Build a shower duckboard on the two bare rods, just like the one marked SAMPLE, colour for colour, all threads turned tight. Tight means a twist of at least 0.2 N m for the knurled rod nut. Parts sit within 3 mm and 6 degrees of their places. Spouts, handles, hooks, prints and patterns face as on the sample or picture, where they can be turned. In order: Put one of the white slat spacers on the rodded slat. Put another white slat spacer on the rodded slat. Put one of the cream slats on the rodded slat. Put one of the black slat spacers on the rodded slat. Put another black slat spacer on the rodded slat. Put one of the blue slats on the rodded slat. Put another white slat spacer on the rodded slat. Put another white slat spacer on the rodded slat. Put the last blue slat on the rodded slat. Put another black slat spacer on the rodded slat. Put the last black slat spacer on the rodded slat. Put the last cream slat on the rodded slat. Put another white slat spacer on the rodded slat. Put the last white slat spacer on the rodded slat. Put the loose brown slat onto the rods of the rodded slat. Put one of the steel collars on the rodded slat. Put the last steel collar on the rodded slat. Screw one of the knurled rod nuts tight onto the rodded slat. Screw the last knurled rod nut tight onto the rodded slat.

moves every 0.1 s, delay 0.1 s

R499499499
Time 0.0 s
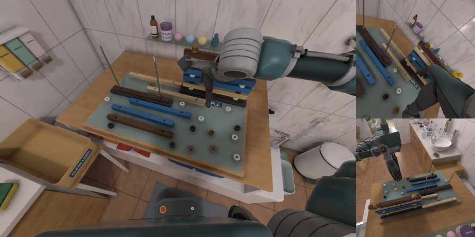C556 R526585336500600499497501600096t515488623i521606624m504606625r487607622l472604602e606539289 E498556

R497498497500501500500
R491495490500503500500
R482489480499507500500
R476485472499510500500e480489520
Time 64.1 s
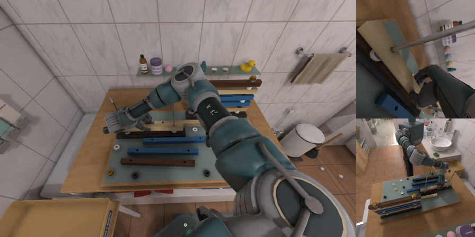C550 R463646358551586502496500600018t515531624i523565625m507565625r490543556l478541551e510562334 E468550

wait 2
Rt500515496i499493498m499492497
Rt500503500i500499500m500498500
Rt500499500i500501500m500501500
Rt500499500i500502500m500501500
Rt500499500i500502500m500502500
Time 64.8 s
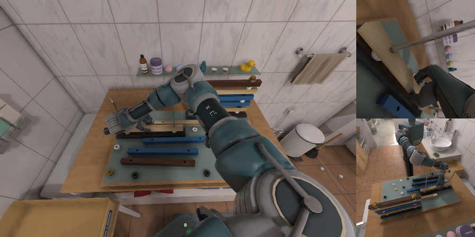C550 R462646358551586502495500600023t515529624i523567625m507567625r490543556l478541551e510562334 E468550

Rt500498500i500502500m500502500
Rt500491500i500507500m500507500r500499502l500499501
Ri500506500r500499504l500499503
Rm500505500r500497505l500499503
Rt500497500r500499506l501499506
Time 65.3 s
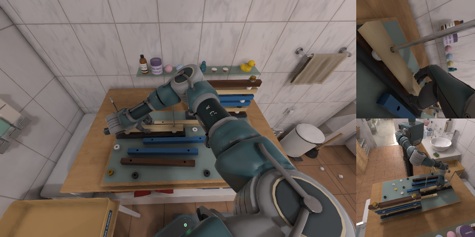C550 R463647358551586502495500600037t515521624i523573625m507573625r490541559l478540553e510562335 E468550

hold
Rr499501503l501499504
Rr500500502l500500502
Rr500500502l500500501
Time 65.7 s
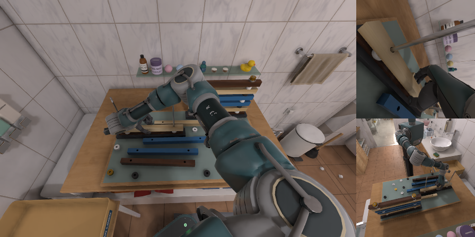C550 R462647358551586502495500600040t515519624i523574625m507574625r490541565l479539559e510562335 E468550

R499493499501500501500
R498478498501500502500r500500501
R497466495500500505500
R493464489500501511500
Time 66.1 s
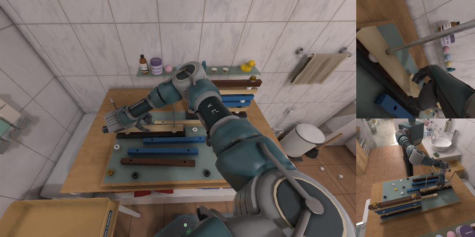C550 R462639357548588503495500600040t515519624i523574625m507574625r490541566l479539559e513558335 E468550

R490472481500503516500
R489483470500503518500e514493504
R490493459500503519500e511499502
R491499450500503519500e507505501
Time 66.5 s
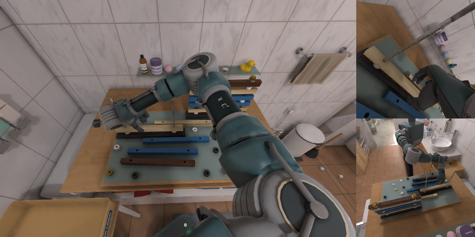C550 R457632346526597502499498600040t515519624i523574625m507574625r490541566l479539559e519554337 E468550

R492503445500503519500
R494508443500503519500
R496512443500503519500
R497517445500503520500e496527497
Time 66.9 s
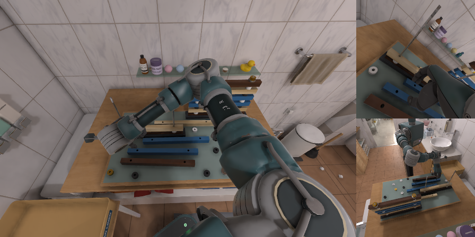C550 R453635324499600502504498600040t515519624i523574625m507574625r490541566l479539559e520561337 E468550

R498521447500503520500e492529495
R500526449500503519500
R501527455500503517500
R501525468500502512500
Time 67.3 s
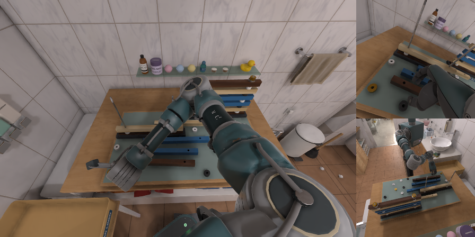C550 R452644305472596503508499600040t515519624i523574625m507574625r490541566l479539559e516575334 E468550

R500519481500501507500
R500510491
R500503497500500501500
hold
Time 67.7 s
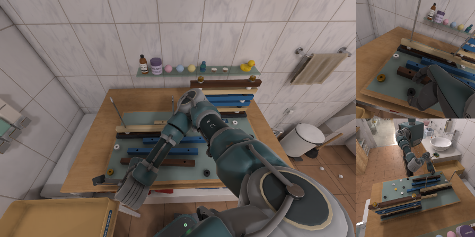C550 R452649300466594503509500600040t515519624i523574625m507574625r490541566l479539559e515581332 E468550

hold
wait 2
R500500500
Re500497501
R500500500
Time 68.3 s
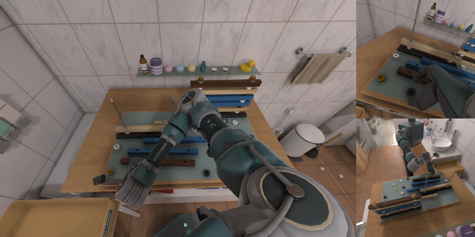C550 R452649300466594503509500600040t515519624i523574625m507574625r490541566l479539559e516581332 E468550

hold
hold
R499512499e507515496
R499524499e515529492
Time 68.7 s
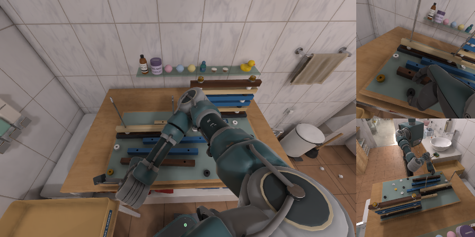C550 R452649300466594503509500600040t515519624i523574625m507574625r490541566l479539559e516582332 E468550

R500527499e516532490
R500520499e510520493
R500511499
hold
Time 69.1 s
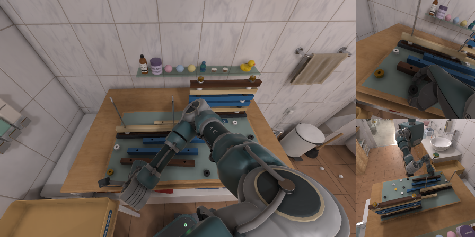C550 R452659300466594503509500600039t515519624i523574625m507574625r490541566l479539559e520591329 E468550

hold
Rt500503500i500497500m500498500
Rt500508500i500495500m500495500
Rt500506500i500495500
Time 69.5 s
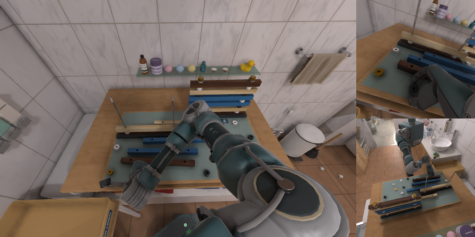C550 R452659301466594503509500600034t515523624i523571625m507572625r490541566l479539559e520591329 E468550

Rt500504500i500495500m500495500
Rt500503500i500495500m500496500
Rt500503500m500496500
Rt500505499i500497499
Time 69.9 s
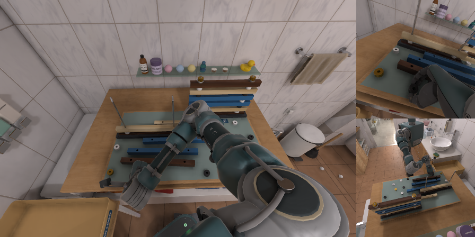C550 R452659301466594503509500600024t515527624i524566626m507567625r490541566l479539559e520591329 E468550

Rt501517495i499492497m499492497r500500497l500500498
R499498498t503528490i498486496m499487495
R499484499t503526490r500500497l501500497
R498468502500501500500t501516495i499492498m500492497r500500497
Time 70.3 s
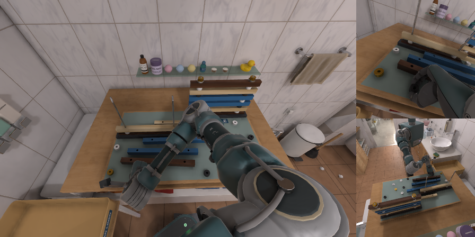C550 R452657300466594503509500600019t515530624i523564625m506566625r490541563l479539557e520591329 E468550

R496456510t501513496i499493498m500493498l501501498e503476511
R493452517500502500500t501511497i499494498m500494498r500500497l500500498e504470513
R491451524t500509497i499496498m500495498r500500497l500500498e507467513
R491454529t500507498i499496499m500496499l500500498e512467512
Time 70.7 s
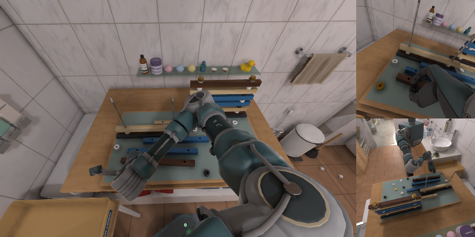C550 R450639307466594504511500599020t515530624i523564625m507566625r490540560l479540554e522580334 E468550

R491455531t500507498i500497499r500501497l500501498e514466511
R491455532t501510498i500496499m499496498l500501498e515468509
R490456532500501500500i499495499m499495498e513470507
R490456533t501511497i499494499m500494498r499501499l500501499e512472505
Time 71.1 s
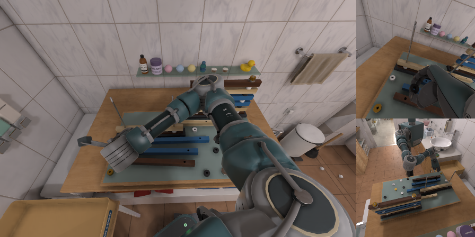C550 R446621320466594504512500599021t515529624i524564625m506566625r491541557l479541552e527567337 E468550

R490456533e512473504
R491456533501500500500e512475503
R491456534t500510497r500501499
R491457534501501500500t500509498i499495499
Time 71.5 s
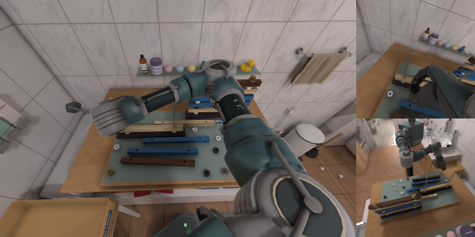C550 R442603334466594504512500599020t515529624i524564625m507566625r490542556l478542551e531556339 E468550

R490458535
R490460536t500508498i499496499m500495499e501479499
R489465538501501500500m500496499e499480499
R489471538t501508498i500497499
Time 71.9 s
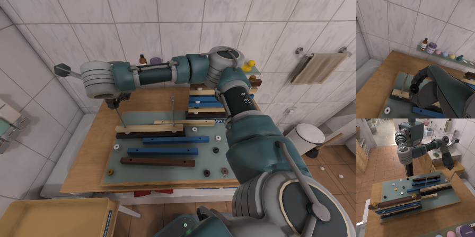C550 R438586350467594504513500599021t515529624i523563625m507566625r490543556l478542551e532547338 E468550

R490487531500501501500t501507499
R493504520500501500500
R496508509501501500500t500508498
Rt500505499i499498500m500497499r500500501
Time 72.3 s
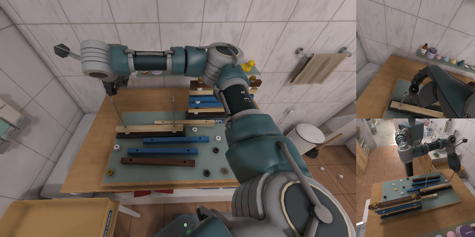C550 R435585360467594505514500599021t515529624i524563625m507566625r490543556l478542551e530548338 E468550

Rl500500501
Rt500504499i499498499m500498499r500500502
Rt500504499r500499502l501499502
Ri500499499r500499502l501499502
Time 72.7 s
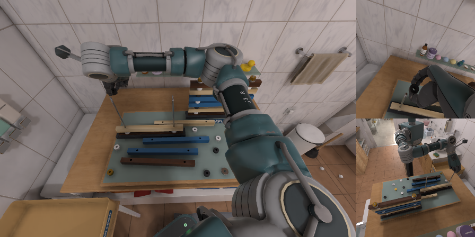C550 R435585360466594505514500599022t515528624i523564625m507566625r490542558l478541552e530548338 E468550

R500500498t500505499i500498500
Rt501507498i500497499m499497499
Rt501508498i499496499m499496499r500501499l500500499
Rm500495499r500501498l500501498
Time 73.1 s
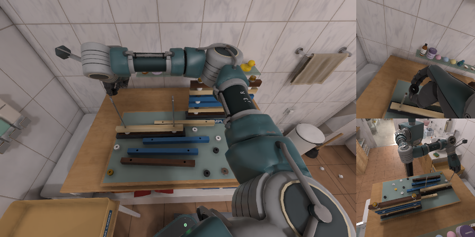C550 R435585360466594505514500599021t515529624i524564625m506566625r490542559l479541554e530548338 E468550

Rt500508498i499496499
Rt500509498m500495498r499501498
R496500496500500499500t500508498l500500499
R491501493
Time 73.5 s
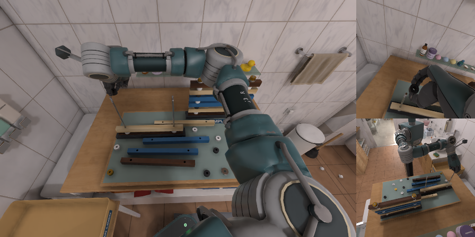C550 R435585359467594505515500599021t515529624i523564625m506565625r490543557l478542552e529548338 E468550

R487501491501500498500
R489502492501500498500
R493502493
R497503496
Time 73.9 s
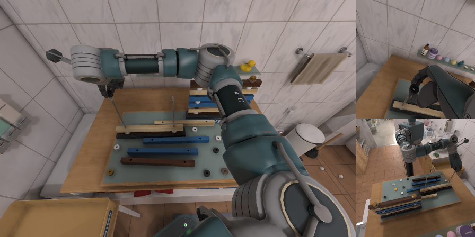C550 R431586357469595506514499599021t515529624i523564625m506565625r489543556l478541551e525548338 E468550

R499503498
R500505499
R500507498
R500509498
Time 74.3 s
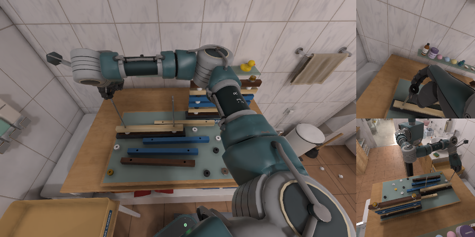C550 R431588357469595506514499599021t515529624i523564625m506565625r489543556l478541551e524549338 E468550

R499515498
R499525498e500511501
R500536498e500514501
R500545498e500519500
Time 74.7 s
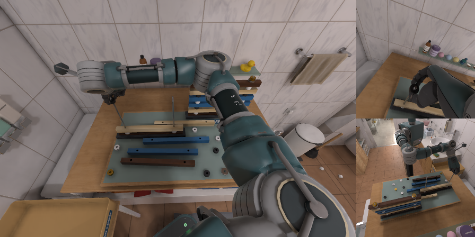C550 R431599357469595506514499599021t515529624i523564625m506565625r489543556l478541551e524554338 E468550

R500550498
R499550499
R500550498
R500551497e496524496
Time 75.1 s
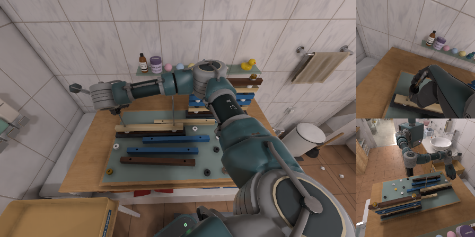C550 R431617357469595506514499599021t515529624i523564625m506565625r489543556l478541551e524562337 E468550

R500548498e494522495
R500544498e495520495
R500537498
R500524498
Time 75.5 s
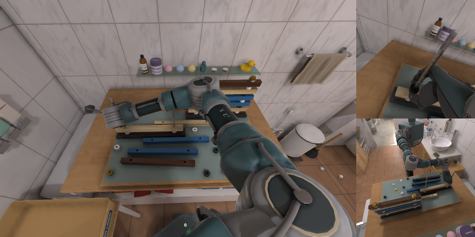C550 R431637357469595506515499599021t515529624i523564625m506565625r489543556l478541551e522572335 E468550

R500513498
hold
hold
Rt499509498
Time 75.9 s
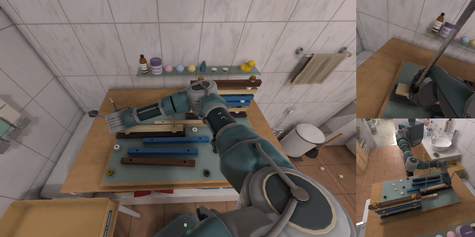C550 R431640357469595506515499599021t515529624i523564625m506566625r489543556l478541551e522574335 E468550

Rt499508498
Rt500504499i500498499m500498499
Rt501500500i500499500m500499500
Rt500499500i500501500m500501500
Rt500498500i500502500m500501500
Rt500498500i500502500m500502500
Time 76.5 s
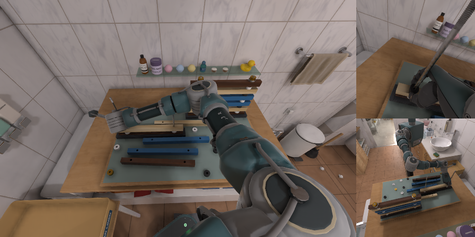C550 R431640357469595506515499599023t515528624i524565625m506567625r489543556l478541551e522574335 E468550

Rt500497500i500503500m500503500
Rt500493500i500508500m500507500r500498503l500499501
Rr500499503l501498505
Rm500503500r500498507l500499504
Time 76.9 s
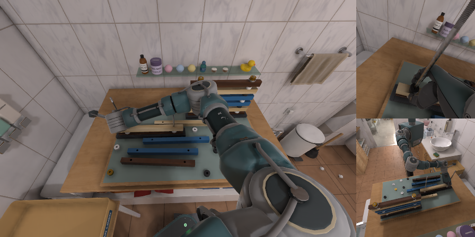C550 R431641357469595506515499599034t515522624i524571625m506573625r490542558l478541552e522574335 E468550

Rl500500502
Rr500500503l500500502
Rr500500502
R507496498r500500502
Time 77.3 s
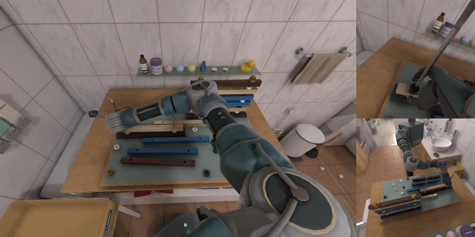C550 R431641357469595506515499599039t515520624i524574625m506574625r490541564l478540557e522574335 E468550

R520489496l501500502
R535485493
R546487489500499500500e545490504
R551493485l500500501e550492501
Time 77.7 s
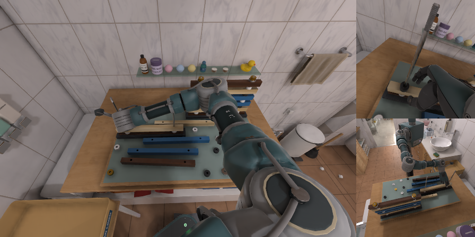C550 R443636354468595506514498599039t515520624i524574625m506574625r490541566l478540558e535571337 E468550

R552498481499498500500e550494497
R551501479499498501500e551497493
R551503480e551496490
R552504482500499500500e551495487
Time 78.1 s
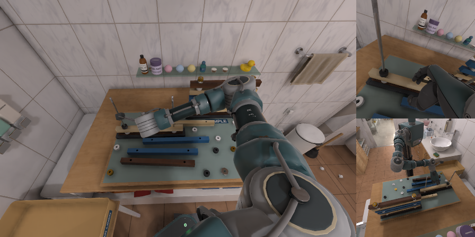C550 R464636347467594505512499599039t515520624i524574625m506574625r490541566l478540559e555570335 E468550

R553505485e552494483
R553506487500499500500e554495478
R554506488e555491474
R554506488
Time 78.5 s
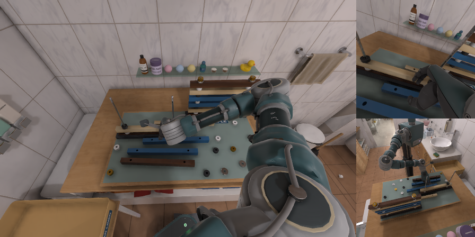C550 R486638342467594504511499599039t515520624i524574625m506574625r490541566l478540559e576567326 E468550

R554506489
R554507490499499500500
R554507490
R554506490
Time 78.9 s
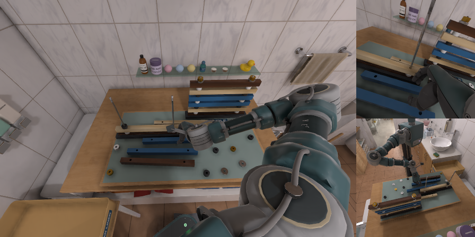C550 R508641338466594503510500599039t515520624i524574625m506574625r490541566l478540559e596561311 E468550

R554506490
R554507490
R554508490500499500500
R553509490
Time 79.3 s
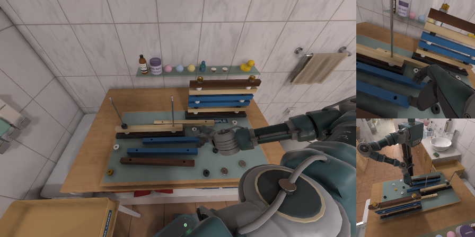C550 R530644335466594503510500600039t515520624i524574625m506574625r490541566l478540559e610552292 E468550

R553510490e518481455
R545510492e512488464
R533510495
R519509496
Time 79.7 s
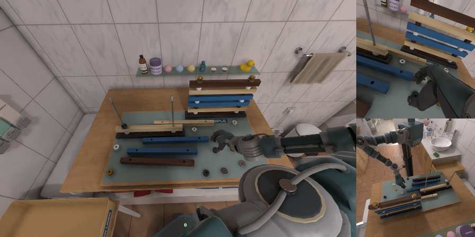C550 R548648332466594503510500600039t515520624i524574625m506574625r490541566l478540559e615546279 E468550

hold
R501501500
hold
hold
hold
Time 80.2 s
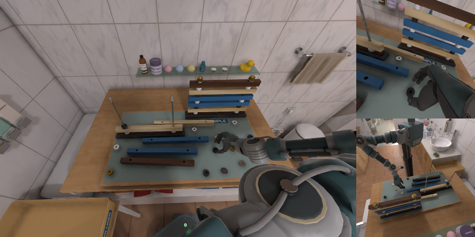C550 R551649332466594503510500600039t515520624i524574625m506574625r490541566l478540559e615546277 E468550

hold
R498499501
hold
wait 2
R499512500
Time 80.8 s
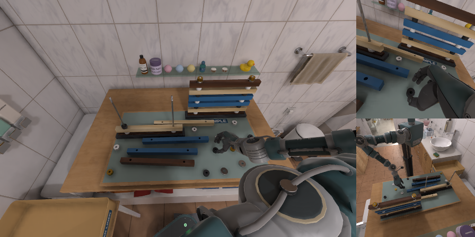C550 R550649332466594503510500600039t515520624i524574625m506574625r490541566l478540559e615546277 E468550

R498524500
R498527500
R499520500
R499511499
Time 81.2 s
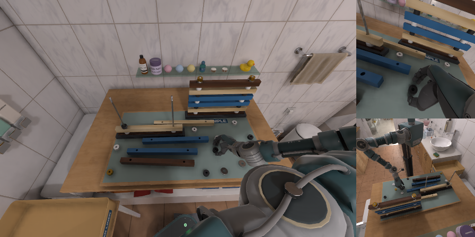C550 R550658332466594503510500600039t515520624i524574625m506574625r490541566l478540559e613552284 E468550

hold
Rm500501501
hold
Rt500502500i500498500m500498501
Rt500508500i500492500m500493500
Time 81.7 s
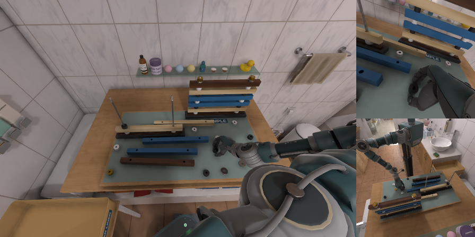C550 R550659333466594504510499600039t515520624i524574625m506574625r490541566l478540559e613552285 E468550

Rt500503500i500499500m500499500
Rt501516497i499493499m499492498r500500498l501500499
Rt503529490i498486496m499486495r500500497l501500497
Rt504536484i498481494m499481493
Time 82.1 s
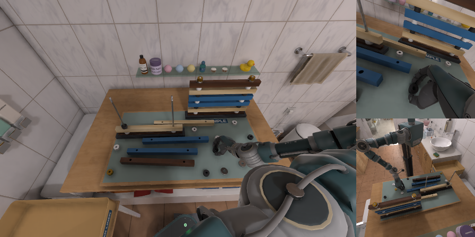C550 R550659333466594504510499600022t516531623i523568625m506568624r490541565l479540558e613552285 E468550

R499498499t502524490i499486496m500486495r500500497l501500498
R498485500500499500500t501520493i499488497m500487496r500500497l501501498
R495469502500498500500l500501498
R490456505500496500500t501518493i498490497m500488496r500501497l500500498
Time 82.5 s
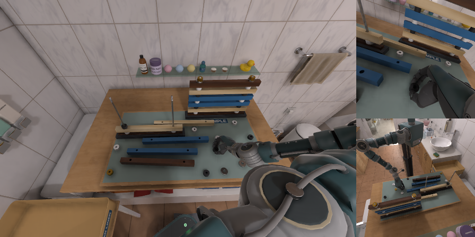C550 R550656333466594503509500600019t516532623i524566625m506567624r490540561l479540555e614549281 E468550

R483450508500495500500t501516495i498492498m500490497l500500498
R478449512500494500500t500513495i498493498m500492497r500501497l500501498
R475451514500493500500t500512496i499494498l500501498
R472453516500494500500r500501498
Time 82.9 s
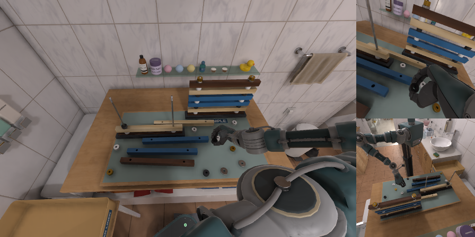C550 R543636336466594500501500600020t516531623i523566625m507567624r490541558l478541552e614539278 E468550

R470453516501495501500t501513496
R469454516501495501500t501516495i499493498r500501499
R469454516500495501500t501517494m499491497r500501499
R469455516500496500500t501519494i499491498m499489497
